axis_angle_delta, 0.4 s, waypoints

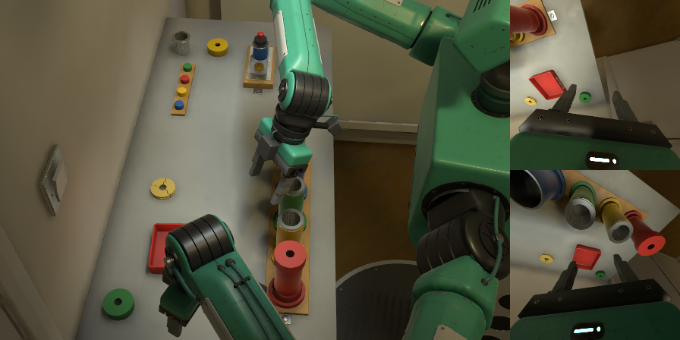R 417 107 196, 24 25 -94, -70 72 1, 71. L 475 399 210, 17 -4 -99, 25 97 0, 71. Camera 267 815 1085, 15 -63 -76, -97 -24 1

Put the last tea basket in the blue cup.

right position: 8.2 -12.3 -0.5; rotation: -0.05 0.00 -1.00 12.3
left position: 0.0 0.0 0.0; rotation: 0.98 0.02 -0.19 0.1
